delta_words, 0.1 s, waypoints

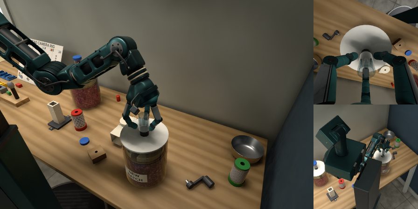R -41 416 479, -1 100 1, -77 -1 64, 44, tips 0 -30 152, 26 15 152, -26 15 152. Base. Camera 671, 0 58 81, 100 0 0

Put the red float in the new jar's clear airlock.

R left 1 up 21 tipnear 1 open 1t500499500i501501500m501500501 B500500500
